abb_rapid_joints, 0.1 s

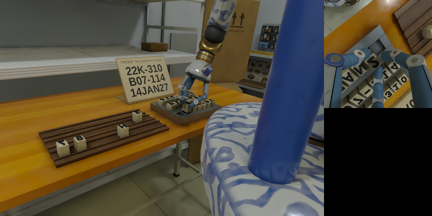R joints -20 41 -8 110 40 46 -84, 428 184 69, -23 34 -91, 46 86 20, 24, tips 0 -23 146, 12 8 143, -19 12 146. Torso joints 520. Base. Camera -266 293 315, 93 -3 -37, -2 -100 5
MoveAbsJ [-19.7,40.8,-8.2,110.2,40.1,46.3,-83.5], vmax, fine, tool0;
g_MoveTo 23.9;
Set_thumb [0.0,-22.7,146.3];
Set_index [12.3,7.5,143.4];
Set_middle [-19.4,11.8,146.0];
Set_torso [519.7];
Set_base [0.0,0.0,0.0];

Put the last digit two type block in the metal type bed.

MoveAbsJ [-19.3,42.2,-7.5,110.2,40.8,44.9,-84.5], vmax, fine, tool0;
g_MoveTo 9.0;
Set_thumb [0.0,-17.4,144.4];
Set_index [12.1,7.6,143.5];
Set_middle [-14.7,4.7,143.0];
